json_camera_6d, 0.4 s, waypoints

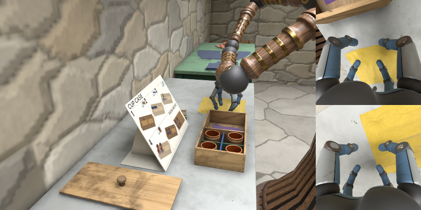R 457 -97 1701, 5 90 43, -99 9 -8, 88, tips 0 -54 179, 53 0 179, 0 53 179, -54 0 179. L 374 5 1450, 2 94 33, -97 9 -22, 88, tips 0 54 179, 54 0 179, 0 -54 179, -54 0 179. Base. Camera 624, -3 -93 -38
{"right": {"position": [0.457, -0.097, 1.701], "rotation": [0.112, 0.424, -0.899, -0.993, 0.090, -0.081], "gripper": 0.088, "thumb": [0.000, -0.054, 0.179], "index": [0.053, 0.000, 0.179], "middle": [0.000, 0.053, 0.179], "ring": [-0.054, 0.000, 0.179]}, "left": {"position": [0.374, 0.005, 1.450], "rotation": [0.234, 0.315, -0.920, -0.972, 0.092, -0.215], "gripper": 0.088, "thumb": [0.000, 0.054, 0.179], "index": [0.054, 0.000, 0.179], "middle": [0.000, -0.054, 0.179], "ring": [-0.054, 0.000, 0.179]}, "base": [0.000, 0.000, 0.000]}

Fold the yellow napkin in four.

{"right": {"position": [0.443, -0.078, 1.719], "rotation": [0.473, 0.364, -0.802, -0.880, 0.247, -0.406], "gripper": 0.088, "thumb": [0.000, -0.054, 0.179], "index": [0.053, 0.000, 0.179], "middle": [0.000, 0.053, 0.179], "ring": [-0.053, 0.000, 0.179]}, "left": {"position": [0.357, 0.029, 1.458], "rotation": [0.477, 0.264, -0.838, -0.879, 0.162, -0.449], "gripper": 0.088, "thumb": [0.000, 0.054, 0.179], "index": [0.054, 0.000, 0.179], "middle": [0.000, -0.054, 0.179], "ring": [-0.054, 0.000, 0.179]}, "base": [0.001, 0.000, 0.000]}
